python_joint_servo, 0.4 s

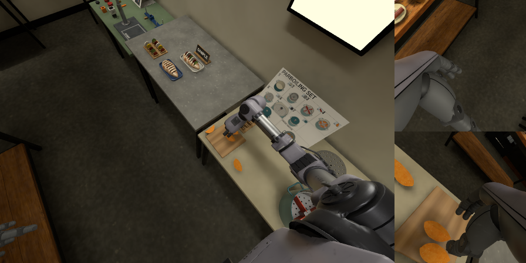R joints 1 33 92 60 -86 -93, 393 -405 124, 12 -17 -98, -1 98 -17, 49, tips 15 15 125, 23 79 125, 5 79 125, -11 40 66, -27 38 59. L joints -11 99 134 73 -66 118, 426 385 446, 3 -51 -86, -47 -77 44, 96, tips 15 12 123, 26 -105 124, 5 -106 125, -16 -106 122, -40 -102 103. Torso joints 693. Base. Head -35 66. Camera 209 -34 933, 33 -23 -91, -57 -82 0
right.servo_j([0.010, 0.569, 1.608, 1.042, -1.509, -1.618])
right.gripper.move(0.049)
right.move_thumb(0.015, 0.015, 0.125)
right.move_index(0.023, 0.079, 0.125)
right.move_middle(0.005, 0.079, 0.125)
right.move_ring(-0.011, 0.040, 0.066)
right.move_little(-0.027, 0.038, 0.059)
left.servo_j([-0.189, 1.734, 2.346, 1.268, -1.153, 2.067])
left.gripper.move(0.096)
left.move_thumb(0.015, 0.012, 0.123)
left.move_index(0.026, -0.105, 0.124)
left.move_middle(0.005, -0.106, 0.125)
left.move_ring(-0.016, -0.106, 0.122)
left.move_little(-0.040, -0.102, 0.103)
torso.move(0.693)
base.move(0.000, 0.000, 0.000)
head.move(-0.612, 1.152)

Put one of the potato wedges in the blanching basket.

right.servo_j([0.137, 0.472, 1.359, 0.952, -1.581, -1.706])
right.gripper.move(0.050)
right.move_index(0.024, 0.080, 0.125)
left.servo_j([-0.190, 1.734, 2.345, 1.269, -1.152, 2.066])
